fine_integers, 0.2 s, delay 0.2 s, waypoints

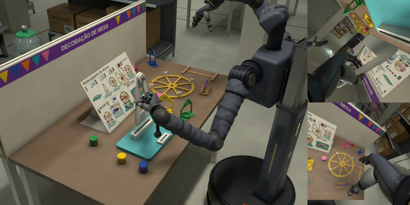R 435 82 432, -5 4 -100, 100 -1 -6, 96, tips 15 -12 123, 21 106 124, 4 106 125, -13 107 122, -28 104 102. L 374 610 219, 98 18 -6, -17 97 14, 19, tips 15 -28 124, 23 -62 125, 7 -62 125, -10 -43 56, -22 -42 51. Base. Camera -597 1481 1049, 59 -59 -54, -70 -71 0
43462,8232,43190,-21813,-21654,149,9600,1493,-1203,12306,2111,10565,12424,394,10633,12532,-1255,10669,12163,-2816,10436,10223,37430,60976,21874,-359,16407,2500,1886,1539,-2828,12417,2323,-6197,12526,662,-6231,12536,-976,-4273,5565,-2199,-4201,5114,0,0,0

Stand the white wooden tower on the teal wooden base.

43452,8228,43118,-21814,-21655,145,9600,1492,-1200,12307,2112,10562,12425,393,10631,12533,-1256,10666,12164,-2816,10434,10224,36574,62688,20029,-681,15777,3095,361,1846,-5056,11708,2165,-5111,12145,515,-5105,12023,-1072,-4245,5577,-2148,-4143,5186,2,4,-1
